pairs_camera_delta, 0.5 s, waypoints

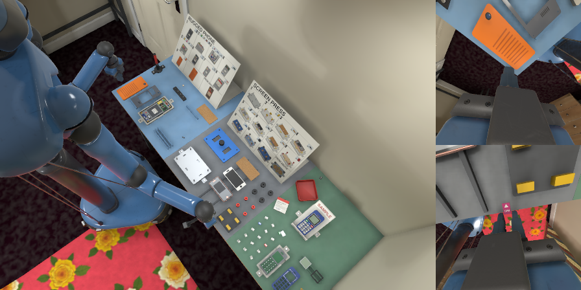R -54 348 1371, -1 40 92, 62 72 -31, 17. L -522 -355 1588, 0 40 92, -36 85 -37, 0. Base. Camera 1407, 0 -40 -92

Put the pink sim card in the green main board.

R: position x=+1 y=-2 z=-5 grip=+3 | base forward=+0 left=+0 turn_left=+0.0
